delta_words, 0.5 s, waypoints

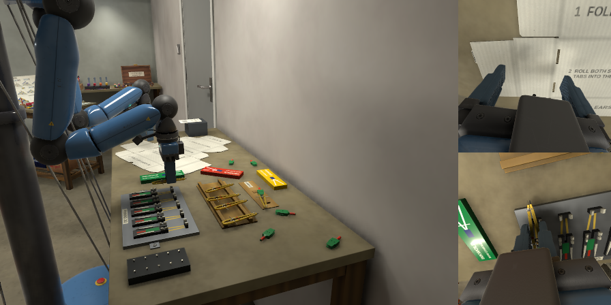R -190 384 918, 0 100 0, 32 0 -95, 17. L -395 383 1434, 0 100 0, 55 0 -84, 94. Base. Camera 441, 0 31 95, 100 2 0

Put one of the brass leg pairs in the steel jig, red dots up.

R left 26 down 12 near 13 ccw 1 close 7 L right 0 B500500500
